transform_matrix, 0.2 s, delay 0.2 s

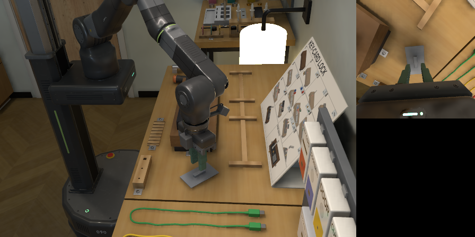R 498 -515 54, 0 0 -100, 65 -76 0, 28. Camera 584 -1263 721, -14 81 -56, 99 12 -8
matrix: 0.757 0.653 0.002 0.498 0.653 -0.757 0.003 -0.515 0.004 -0.001 -1.000 0.054; gripper: 0.028

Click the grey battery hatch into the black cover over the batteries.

matrix: 0.758 0.653 0.002 0.498 0.653 -0.758 0.003 -0.515 0.004 -0.001 -1.000 0.026
